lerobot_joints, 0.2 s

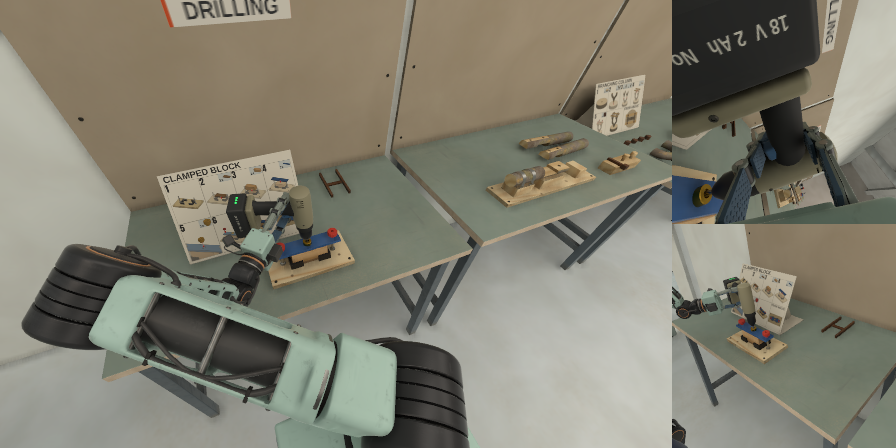R joints -58 70 -31 110 89 -69 93, 593 22 243, 74 -66 13, -15 3 99, 53. Torso joints 421. Base. Head -21 46. Camera -8 107 779, 65 -25 -72, -36 -93 0
{"j1.pos": -57.6, "j2.pos": 70.3, "j3.pos": -30.7, "j4.pos": 110.1, "j5.pos": 88.6, "j6.pos": -68.8, "j7.pos": 92.6, "grip.pos": 39, "t1.pos": 421.3, "forward.pos": 0.0, "left.pos": 0.0, "turn_left.pos": 0.0, "pan.pos": -21.3, "tilt.pos": 45.9}

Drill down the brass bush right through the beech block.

{"j1.pos": -57.0, "j2.pos": 71.0, "j3.pos": -30.3, "j4.pos": 110.0, "j5.pos": 88.9, "j6.pos": -67.9, "j7.pos": 93.5, "grip.pos": 18, "t1.pos": 420.4, "forward.pos": 0.1, "left.pos": 0.0, "turn_left.pos": 0.0, "pan.pos": -21.3, "tilt.pos": 45.9}
